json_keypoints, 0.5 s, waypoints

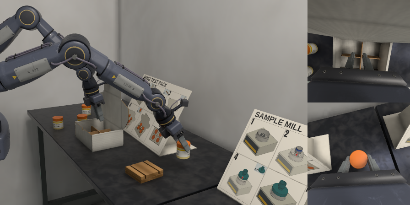R 722 -428 100, 54 -9 -84, -16 -99 0, 51. L 579 11 109, 27 0 -96, 0 -100 0, 25. Base. Camera -20 -1374 587, 52 81 -26, 84 -54 2
{"right": {"points": [656.9, -417.4, 200.9, 727.2, -392.9, 100.4, 716.0, -462.5, 100.3]}, "left": {"points": [546.5, 11.3, 224.7, 578.6, -11.3, 109.1, 578.5, 33.7, 109.1]}, "base": [0.0, 0.0, 0.000]}

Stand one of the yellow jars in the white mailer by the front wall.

{"right": {"points": [592.3, -308.6, 217.4, 660.6, -283.6, 116.7, 653.1, -347.8, 116.4]}, "left": {"points": [488.4, 123.1, 232.3, 524.1, 76.7, 117.7, 524.0, 169.9, 117.8]}, "base": [0.0, 0.1, 0.000]}
